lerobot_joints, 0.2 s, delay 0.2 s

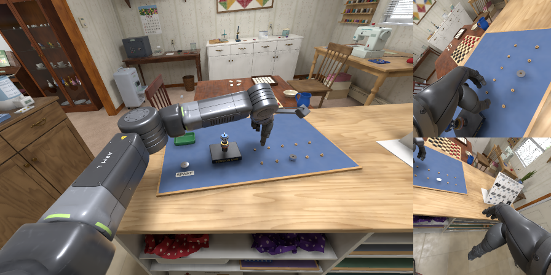R joints 9 130 28 120 111 -62 47, 428 -264 300, 0 0 -100, 100 0 0, 96, tips 15 -12 123, 21 106 124, 4 106 125, -13 107 122, -28 104 102. L joints 101 30 -86 81 58 -76 62, 669 147 110, 1 0 -100, -99 -13 -1, 35, tips 15 -22 124, 24 -72 125, 6 -72 125, -10 -41 66, -21 -40 59. Torso joints 191. Base. Head 31 29. Camera 160 52 492, 66 46 -60, 52 -85 -8
{"right_j1.pos": 8.8, "right_j2.pos": 129.6, "right_j3.pos": 28.2, "right_j4.pos": 119.9, "right_j5.pos": 111.3, "right_j6.pos": -62.0, "right_j7.pos": 46.7, "right_grip.pos": 100, "right_thumb_x.pos": 15.0, "right_thumb_y.pos": -12.0, "right_thumb_z.pos": 123.1, "right_index_x.pos": 21.1, "right_index_y.pos": 105.6, "right_index_z.pos": 124.2, "right_middle_x.pos": 4.0, "right_middle_y.pos": 106.3, "right_middle_z.pos": 125.3, "right_ring_x.pos": -12.5, "right_ring_y.pos": 106.7, "right_ring_z.pos": 121.6, "right_little_x.pos": -28.1, "right_little_y.pos": 104.4, "right_little_z.pos": 102.2, "left_j1.pos": 101.3, "left_j2.pos": 29.8, "left_j3.pos": -86.2, "left_j4.pos": 81.2, "left_j5.pos": 58.3, "left_j6.pos": -75.9, "left_j7.pos": 61.9, "left_grip.pos": 37, "left_thumb_x.pos": 15.0, "left_thumb_y.pos": -21.7, "left_thumb_z.pos": 124.1, "left_index_x.pos": 24.1, "left_index_y.pos": -71.9, "left_index_z.pos": 125.1, "left_middle_x.pos": 6.0, "left_middle_y.pos": -72.0, "left_middle_z.pos": 124.8, "left_ring_x.pos": -10.3, "left_ring_y.pos": -40.6, "left_ring_z.pos": 66.3, "left_little_x.pos": -21.3, "left_little_y.pos": -39.7, "left_little_z.pos": 59.0, "t1.pos": 190.7, "forward.pos": 0.0, "left.pos": 0.0, "turn_left.pos": 0.0, "pan.pos": 31.5, "tilt.pos": 28.6}

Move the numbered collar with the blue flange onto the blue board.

{"right_j1.pos": 8.9, "right_j2.pos": 129.6, "right_j3.pos": 28.2, "right_j4.pos": 119.8, "right_j5.pos": 111.4, "right_j6.pos": -62.1, "right_j7.pos": 46.6, "right_grip.pos": 100, "right_thumb_x.pos": 14.9, "right_thumb_y.pos": -12.0, "right_thumb_z.pos": 123.1, "right_index_x.pos": 21.1, "right_index_y.pos": 105.6, "right_index_z.pos": 124.3, "right_middle_x.pos": 3.9, "right_middle_y.pos": 106.3, "right_middle_z.pos": 125.3, "right_ring_x.pos": -12.6, "right_ring_y.pos": 106.7, "right_ring_z.pos": 121.6, "right_little_x.pos": -28.2, "right_little_y.pos": 104.3, "right_little_z.pos": 102.2, "left_j1.pos": 104.2, "left_j2.pos": 44.3, "left_j3.pos": -84.1, "left_j4.pos": 89.9, "left_j5.pos": 63.9, "left_j6.pos": -77.0, "left_j7.pos": 54.1, "left_grip.pos": 39, "left_thumb_x.pos": 14.9, "left_thumb_y.pos": -20.5, "left_thumb_z.pos": 124.1, "left_index_x.pos": 24.1, "left_index_y.pos": -71.9, "left_index_z.pos": 125.1, "left_middle_x.pos": 6.0, "left_middle_y.pos": -72.3, "left_middle_z.pos": 124.8, "left_ring_x.pos": -10.3, "left_ring_y.pos": -40.6, "left_ring_z.pos": 66.4, "left_little_x.pos": -21.4, "left_little_y.pos": -38.8, "left_little_z.pos": 59.8, "t1.pos": 189.9, "forward.pos": -0.1, "left.pos": 0.0, "turn_left.pos": 0.0, "pan.pos": 31.5, "tilt.pos": 28.6}
